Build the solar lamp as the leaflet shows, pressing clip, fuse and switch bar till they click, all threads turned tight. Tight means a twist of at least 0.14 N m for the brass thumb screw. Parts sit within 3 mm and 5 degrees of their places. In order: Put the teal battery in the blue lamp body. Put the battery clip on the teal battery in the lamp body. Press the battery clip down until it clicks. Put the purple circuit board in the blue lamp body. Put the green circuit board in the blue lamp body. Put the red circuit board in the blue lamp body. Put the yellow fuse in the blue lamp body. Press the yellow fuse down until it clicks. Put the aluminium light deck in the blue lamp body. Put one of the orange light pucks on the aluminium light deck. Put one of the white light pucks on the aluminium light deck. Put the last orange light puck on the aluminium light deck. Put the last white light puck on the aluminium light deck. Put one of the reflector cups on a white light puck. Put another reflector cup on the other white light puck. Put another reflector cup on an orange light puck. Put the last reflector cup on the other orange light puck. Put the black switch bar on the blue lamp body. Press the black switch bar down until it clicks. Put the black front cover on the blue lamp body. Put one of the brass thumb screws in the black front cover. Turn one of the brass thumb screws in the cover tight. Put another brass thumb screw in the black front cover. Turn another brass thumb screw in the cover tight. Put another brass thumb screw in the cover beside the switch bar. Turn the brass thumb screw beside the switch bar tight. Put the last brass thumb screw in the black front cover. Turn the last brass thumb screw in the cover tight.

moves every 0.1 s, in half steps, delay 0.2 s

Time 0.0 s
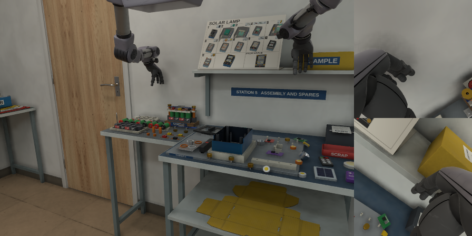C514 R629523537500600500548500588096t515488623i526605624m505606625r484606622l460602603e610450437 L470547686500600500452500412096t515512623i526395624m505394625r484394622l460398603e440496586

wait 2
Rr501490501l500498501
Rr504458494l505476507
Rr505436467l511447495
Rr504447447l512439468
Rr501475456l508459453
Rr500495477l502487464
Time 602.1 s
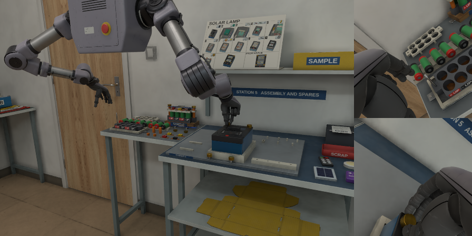C514 R560582557500600500559500581013t512533624i522561625m505560626r488541558l473538553e516522462 L391569640500600500451500413096t515512623i526395624m505394625r484394622l460398603e315500572

R501500498498516499500
R501498498500518500500t509530487i499484494m500483492r500501499l500501499
R501498498500518500500
R500500500500518500500
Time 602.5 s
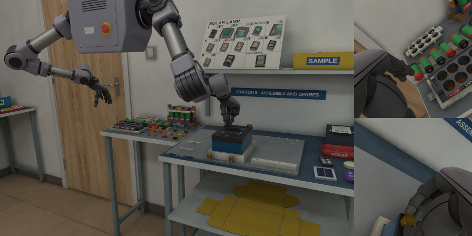C514 R560582557500600500568500573013t511533624i522561625m505560626r488542556l473539552e510526464 L391569640500600500451500413096t515512623i526395624m505394625r484394622l460398603e315500572

R500500500500518500500
R501500498500518500500t511530487r500501500l500501499
R501500498500518500500
R500500500500518500500
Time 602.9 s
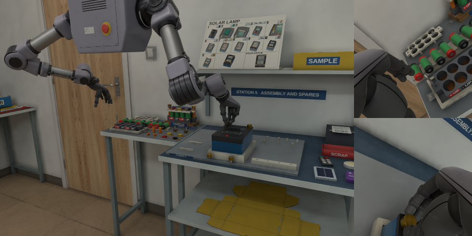C514 R560582557500600500576500565013t511533624i522561625m505560626r488542556l472540551e506530467 L391569640500600500451500413096t515512623i526395624m505394625r484394622l460398603e315500572

R500500500498518499500
R500500500499518502500
R500500500499518502500
R501498498500518500500t511531486
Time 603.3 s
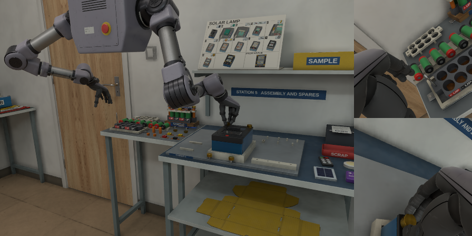C514 R560582557500600500583500555013t512533624i522560625m505560626r488543556l472540550e501533471 L391569640500600500451500413096t515512623i526395624m505394625r484394622l460398603e315500572

R498500499500518500500
R500500500500518500500
R500500500500520500500
R497500501500520500500
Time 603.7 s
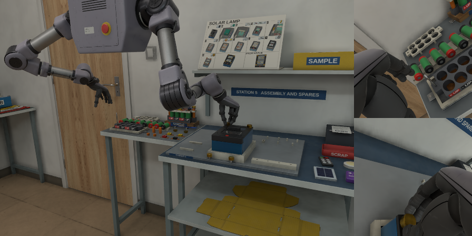C514 R560582557500600500589500545012t512533624i522561625m505559626r488543556l472540550e497536474 L392569640500600500451500413096t515512623i526395624m505394625r484394622l460398603e315500572

R497500501500518500500t512531486
R499500502500518500500
R499500502500518500500
R500500500500518500500
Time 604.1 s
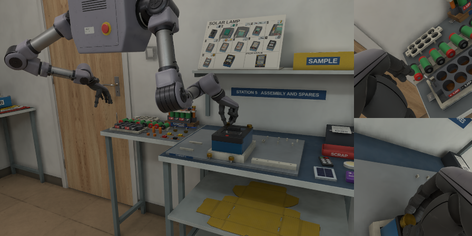C514 R560582557500600500594500533012t512533624i522561625m505559626r488543556l472540550e494538479 L392569640500600500451500413096t515512623i526395624m505394625r484394622l460398603e315500572

R499500502499514502500
Rt514531486
hold
hold
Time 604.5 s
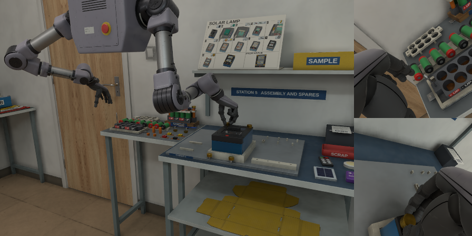C514 R560582557500600500597500525012t512533624i522561625m505559626r488543556l472540550e492540482 L392569640500600500451500413096t515512623i526395624m505394625r484394622l460398603e315500572

Rt509520494i499490497m500490496
Rt501503499i500498499m500498499
Rt499500500i500501500m500501500
Rt499500500
R498500499t500500499i500501500m500501500
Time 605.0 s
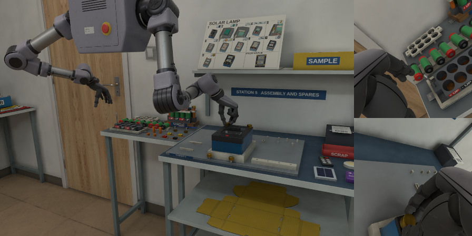C514 R560582557500600500597500525015t512531624i522562625m505560626r488543556l472540550e492540482 L392569640500600500451500413096t515512623i526395624m505394625r484394622l460398603e315500572

Rt501500500
Rt501496500i500504500m500504500
Rt502493500i501508500m500509499r500498504l500498504
Rt502494500i501508500m500509499r500497506l500499504
Rt502497500i500504500m500505499r500497507l500499505
Rt502500500i500499500m500500499r500499506l500499505
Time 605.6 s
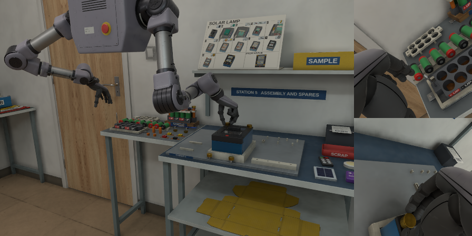C514 R560582557500600500597500525027t513526624i522568625m505567626r488542558l472539552e492540482 L391569640500600500451500413096t515512623i526395624m505394625r484394622l460398603e315500572

Ri500497500m500498500r500500504
Rl500499503
Rr500500501
Rr500500501l500500501
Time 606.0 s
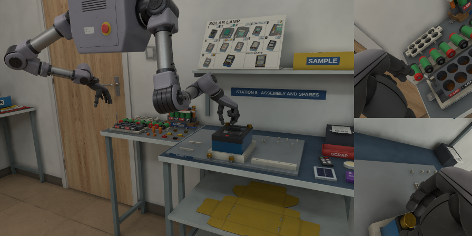C514 R560582557500600500597500525029t515525624i522568625m505569625r489540565l473538558e492540482 L391569640500600500451500413096t515512623i526395624m505394625r484394622l460398603e315500572

Rl500500501
hold
R500490500
R500464500
R498446495500502500500t500497500i500503500m500503500
R487452480500510500500
R475470461498522499500t500498500
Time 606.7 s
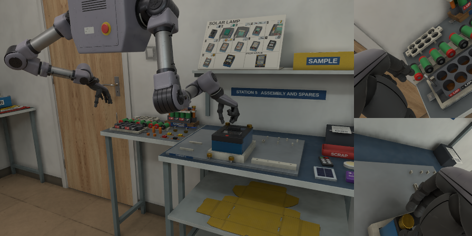C514 R560577557500600500597500525029t515525624i522568625m505568625r489540566l473538560e494540481 L391569640500600500451500413096t515512623i526395624m505394625r484394622l460398603e315500572

R463490444498532499500
R456502434500536500500
R455506429500538500500
R456506430500538500500
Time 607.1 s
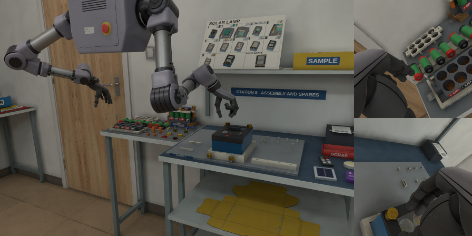C514 R554572548500600500600500508034t515522624i523571625m505571625r489540566l473538560e485537477 L391569640500600500451500413096t515512623i526395624m505394625r484394622l460398603e315500572

R456508432500538500500
R456512432498538499500
R454512431498540499500
R456512432500538500500
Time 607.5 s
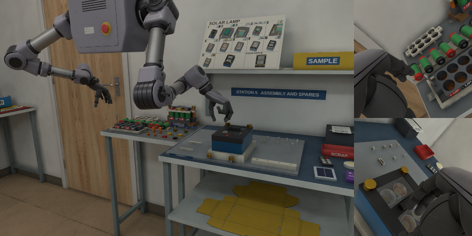C514 R545573534500600500598500481034t515522624i523571625m505571625r489540566l473538560e472532471 L392569640500600500451500413096t515512623i526395624m505394625r484394622l460398603e315500572

R456512430499538502500
R460520436499536502500
R468534451500528500500
R481550471500516500500
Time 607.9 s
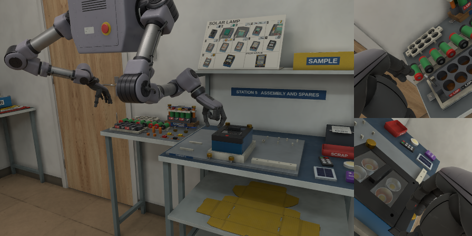C514 R536576519500600500589500455034t515522624i523571625m505571625r489540566l473538560e462525466 L392569640500600500451500413096t515512623i526395624m505394625r484394622l460398603e315500572

R491560487
R497562496
R500564500
R500554500
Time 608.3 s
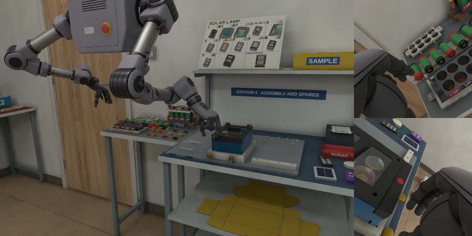C514 R532586514500600500584500446034t515522624i523571625m505571625r489540566l473538560e460524465 L392569640500600500451500413096t515512623i526395624m505394625r484394622l460398603e315500572

R500532500
hold
R500500500500502500500
hold
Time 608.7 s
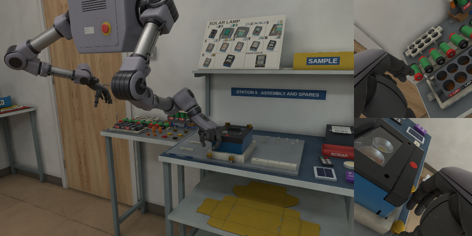C514 R532595514500600500584500446034t515522624i523571625m505571625r489540566l473538560e461525466 L391569640500600500451500413096t515512623i526395624m505394625r484394622l460398603e315500572

hold
R499520502
R499540502
R499544502
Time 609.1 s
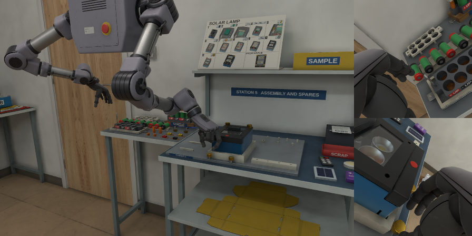C514 R532595514500600500584500445034t515522624i523571625m505571625r489540566l473538560e461526467 L391569640500600500451500413096t515512623i526395624m505394625r484394622l460398603e315500572

R500532500
R500518500
R501508498499498502500
hold
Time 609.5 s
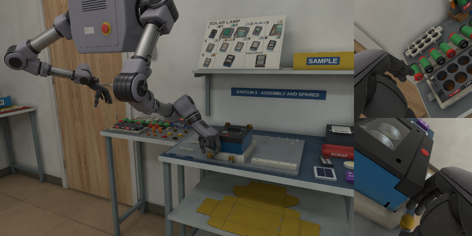C514 R532603514500600500584500445034t515522624i523571625m505571625r489540566l473538560e462527469 L391569640500600500451500413096t515512623i526395624m505394625r484394622l460398603e315500572

R500498500500500500500
hold
Rt500504500i500496500m500497500
Rt500505500i500495500m500495500
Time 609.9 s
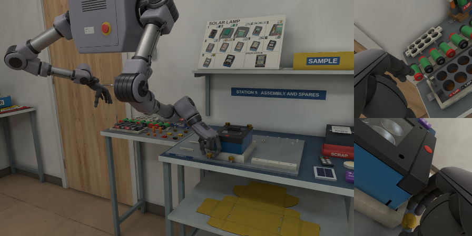C514 R532604514500600500584500445034t515522624i523571625m505571625r489540566l473538560e462527469 L392569640500600500451500413096t515512623i526395624m505394625r484394622l460398603e315500572

Rt500505500i499495500
Rt500505500i499495500m500495500
Rt500504500i499495500m500495500
Rt500504500i499494500m500495500
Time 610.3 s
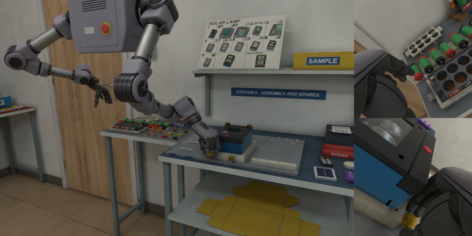C514 R532604514500600500584500445024t515527624i522566625m505567625r489540566l473538560e462527469 L391569640500600500451500413096t515512623i526395624m505394625r484394622l460398603e315500572

Rt500504500i499494500m500495500
Rt500499500i500499500m500495500
Rt500502499i500498499m500499499
Rt501510497i500495498m500497498r500500499l500500499
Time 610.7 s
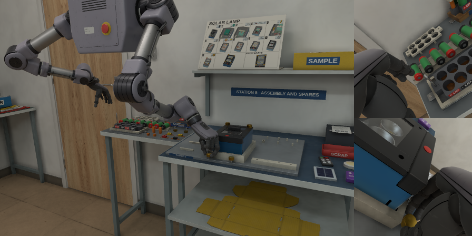C514 R532603514500600500584500445017t515530625i522561626m505562626r489540566l473538560e462527469 L392569640500600500451500413096t515512623i526395624m505394625r484394622l460398603e315500572

Rt502518495i499492497m500495497r500500497l500500497
Rt502516496
Rt501514496r500500497
Ri499492498r500500497l500500498
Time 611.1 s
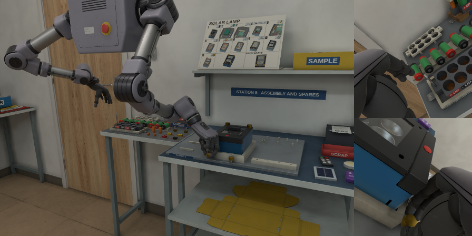C514 R532604514500600500584500445015t515531624i522561625m505561625r489540564l473538558e462527469 L391569640500600500451500413096t515512623i526395624m505394625r484394622l460398603e315500572

Rl500500498
Rr500500497l500500498
Rt502513496r500501497l500500498
R500492500
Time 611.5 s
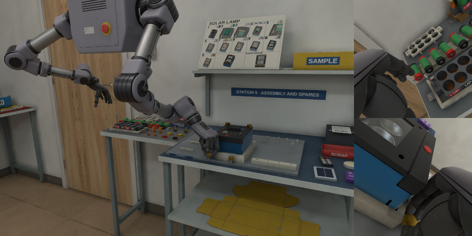C514 R532604514500600500584500445014t515532624i522561626m505561625r489540561l473538555e462527469 L391569640500600500451500413096t515512623i526395624m505394625r484394622l460398603e315500572

R500476500r500501497l500501498
R500464500
R500460500
R500468500r500501499l500501498
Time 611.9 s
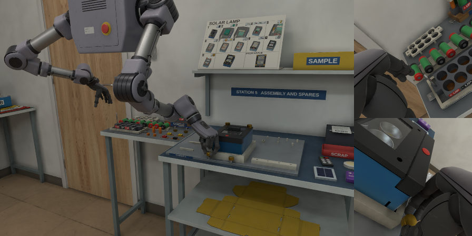C514 R532600514500600500584500445014t515532624i522561626m505561625r488541557l473538553e461526468 L391569640500600500451500413096t515512623i526395624m505394625r484394622l460398603e315500572

hold
hold
hold
B498501500
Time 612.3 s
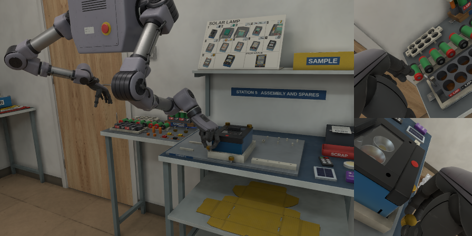C514 R532595514500600500584500445014t515532624i522561626m505561625r488542556l472539551e461525467 L391569640500600500451500413096t515512623i526395624m505394625r484394622l460398603e315500572

B490506500
B480512500
B468519500
B458524500
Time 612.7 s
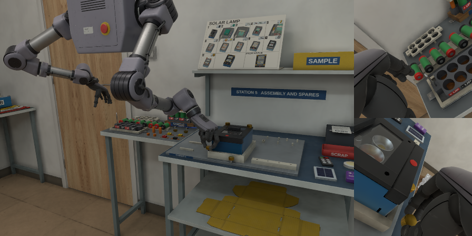C514 R529595512500600500584500445014t515532624i522561626m505561625r488542556l472539551e457526465 L389569638500600500451500413096t515512623i526395624m505394625r484394622l460398603e311500570

B451528501
B446531501
B442534501
R496500498 B442534500
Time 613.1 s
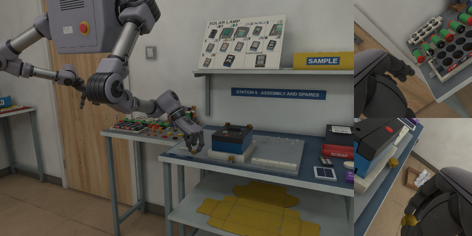C514 R510595501500600500584500446014t515532624i522561626m505561625r488542556l472539551e438526453 L369569626500600500451500413096t515512623i526395624m505394625r484394622l460398603e292500558

B443533500
B446531500
B452528500
B459524500
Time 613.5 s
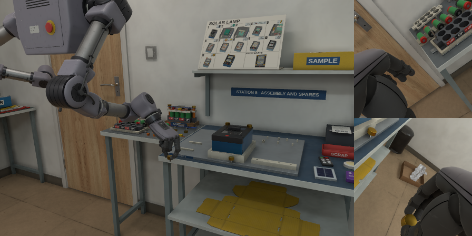C514 R486595487500600500584500446014t515532624i522561626m505561625r488542556l472539551e415526440 L345569612500600500451500413096t515512623i526395624m505394625r484394622l460398603e268500545

B469518500
B479512501
B490505501
hold
